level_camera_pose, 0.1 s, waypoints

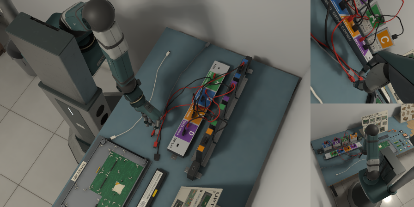R -118 1376 584, -13 95 -27, 90 0 -44, 7, tips 15 31 125, 15 63 125, 7 44 75. Base. Camera 1431, -7 89 45, 100 7 0
R470844396487595473590500456007t500500500i500500500m500500500 B500500500

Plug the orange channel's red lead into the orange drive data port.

R470844396486595473589500455007i499500500m500500499 B500500499
